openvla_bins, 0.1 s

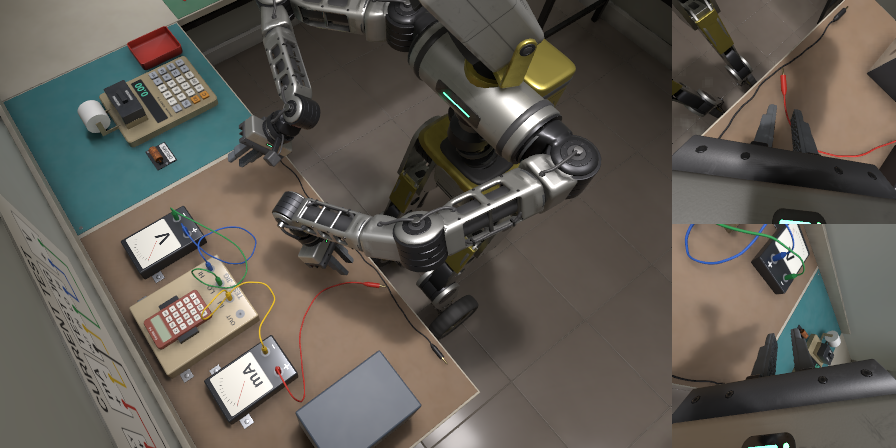R -222 -148 1209, -73 39 57, -68 -27 -68, 21. L 20 92 1202, 53 57 63, -38 82 -43, 22. Base. Camera 1182, 1 -46 -89

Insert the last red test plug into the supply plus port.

128 128 128 128 128 128 48 128 128 129 128 128 128 50 128 128 128
